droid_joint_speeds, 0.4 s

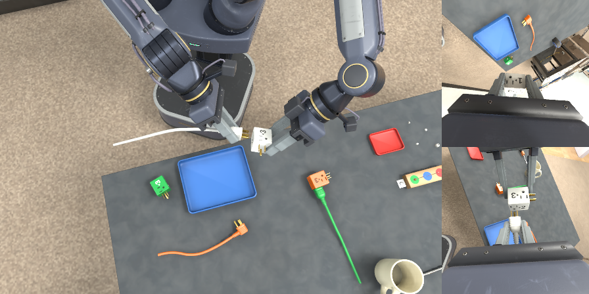R joints -35 56 20 60 -15 40 -64, 517 293 261, 24 66 -71, 85 20 48, 23. L joints 47 16 19 84 26 63 50, 510 380 259, 51 -52 -69, 86 20 48, 44. Torso joints 495. Camera 750 348 936, -27 -10 -96, -31 95 -1

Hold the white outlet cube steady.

[-0.04, 0.04, -0.01, -0.05, -0.01, 0.01, 0.02, 1.00, 0.00, 0.00, 0.00, 0.01, 0.00, -0.01, 0.00, 0.69, 0.000]
